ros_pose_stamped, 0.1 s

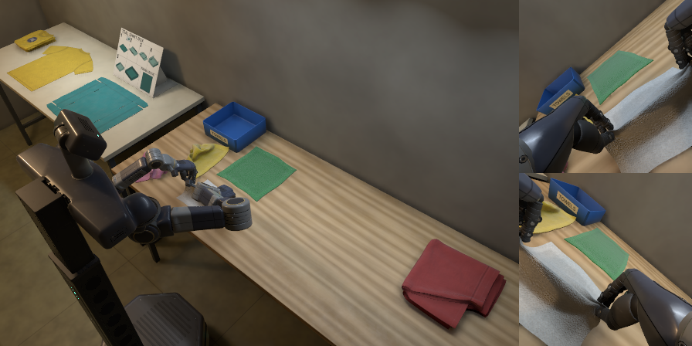R 485 -110 880, 6 7 -100, 99 12 7, 2, tips 17 32 124, 22 50 126, 6 49 125, -13 47 122, -28 49 109. L 486 101 880, 5 -7 -100, -99 16 -7, 1, tips 16 -36 125, 22 -52 126, 5 -52 124, -12 -47 122, -28 -49 110. Base. Camera -304 -1165 2305, 50 52 -69, 68 -73 -6
right_pose: {position: {x: 0.4845, y: -0.1105, z: 0.8799}, orientation: {x: -0.662, y: -0.748, z: -0.044, w: 0.000}}
right_gripper: {position: 0.0020}
right_thumb: {thumb_x: 0.0171, thumb_y: 0.0323, thumb_z: 0.1245}
right_index: {index_x: 0.0224, index_y: 0.0502, index_z: 0.1256}
right_middle: {middle_x: 0.0062, middle_y: 0.0485, middle_z: 0.1251}
right_ring: {ring_x: -0.0128, ring_y: 0.0472, ring_z: 0.1220}
right_little: {little_x: -0.0277, little_y: 0.0492, little_z: 0.1095}
left_pose: {position: {x: 0.4858, y: 0.1009, z: 0.8802}, orientation: {x: 0.648, y: -0.760, z: 0.045, w: 0.002}}
left_gripper: {position: 0.0005}
left_thumb: {thumb_x: 0.0157, thumb_y: -0.0364, thumb_z: 0.1248}
left_index: {index_x: 0.0217, index_y: -0.0522, index_z: 0.1262}
left_middle: {middle_x: 0.0048, middle_y: -0.0516, middle_z: 0.1240}
left_ring: {ring_x: -0.0125, ring_y: -0.0470, ring_z: 0.1220}
left_little: {little_x: -0.0280, little_y: -0.0493, little_z: 0.1095}
base: {forward: 0.0000, left: 0.0000, turn_left: 0.000}

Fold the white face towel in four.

right_pose: {position: {x: 0.4907, y: -0.1104, z: 0.9006}, orientation: {x: -0.661, y: -0.748, z: -0.052, w: -0.011}}
right_gripper: {position: 0.0003}
right_thumb: {thumb_x: 0.0194, thumb_y: 0.0652, thumb_z: 0.1105}
right_index: {index_x: 0.0185, index_y: 0.0309, index_z: 0.1162}
right_middle: {middle_x: 0.0052, middle_y: 0.0406, middle_z: 0.1205}
right_ring: {ring_x: -0.0128, ring_y: 0.0479, ring_z: 0.1220}
right_little: {little_x: -0.0276, little_y: 0.0492, little_z: 0.1095}
left_pose: {position: {x: 0.4930, y: 0.1011, z: 0.9008}, orientation: {x: 0.648, y: -0.760, z: 0.052, w: -0.011}}
left_gripper: {position: 0.0000}
left_thumb: {thumb_x: 0.0188, thumb_y: -0.0692, thumb_z: 0.1097}
left_index: {index_x: 0.0188, index_y: -0.0301, index_z: 0.1159}
left_middle: {middle_x: 0.0049, middle_y: -0.0461, middle_z: 0.1214}
left_ring: {ring_x: -0.0124, ring_y: -0.0468, ring_z: 0.1219}
left_little: {little_x: -0.0279, little_y: -0.0492, little_z: 0.1095}
base: {forward: 0.0002, left: -0.0002, turn_left: 0.000}
